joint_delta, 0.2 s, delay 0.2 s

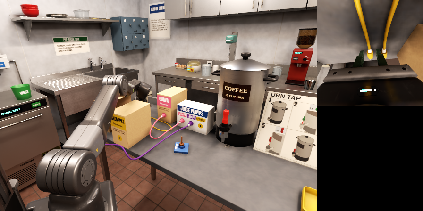R joints -63 79 18 27 69 -65, 405 745 856, -26 43 -87, -86 -51 0, 36. Torso joints 461. Camera 182 -461 1396, 29 88 -38, 94 -33 -4

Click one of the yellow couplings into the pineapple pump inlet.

R501497504500500500464
